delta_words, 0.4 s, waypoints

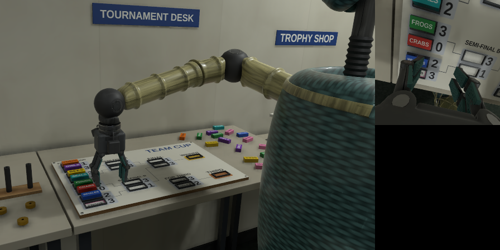R -211 485 1004, -1 100 0, 88 1 47, 70. Base. Camera 545, 2 29 96, 100 -5 0

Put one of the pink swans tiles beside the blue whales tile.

R right 133 away 73 cw 7 B500500500
